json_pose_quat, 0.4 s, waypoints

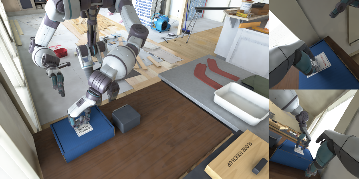R 494 -434 168, 69 -12 -72, 70 -13 70, 85, tips 21 -13 152, 22 129 153, 9 54 93. L 695 -411 95, 0 -1 -100, -4 100 -1, 11, tips 22 -36 153, 23 -80 155, 9 -54 93. Base. Camera 1277 -516 736, -64 47 -61, 58 82 3
{"right": {"position": [0.494, -0.434, 0.168], "rotation": [0.288, 0.712, 0.592, 0.244], "gripper": 0.085, "thumb": [0.021, -0.013, 0.152], "index": [0.022, 0.129, 0.153], "middle": [0.009, 0.054, 0.093]}, "left": {"position": [0.695, -0.411, 0.095], "rotation": [0.002, 0.018, -1.000, 0.007], "gripper": 0.011, "thumb": [0.022, -0.036, 0.153], "index": [0.023, -0.080, 0.155], "middle": [0.009, -0.054, 0.093]}, "base": [0.000, 0.000, 0.000]}

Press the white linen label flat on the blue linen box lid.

{"right": {"position": [0.495, -0.435, 0.167], "thumb": [0.022, -0.014, 0.152], "index": [0.022, 0.130, 0.153]}, "left": {"position": [0.695, -0.410, 0.086], "rotation": [0.002, 0.019, -1.000, 0.008], "thumb": [0.021, -0.036, 0.154], "index": [0.023, -0.081, 0.155], "middle": [0.008, -0.054, 0.094]}}
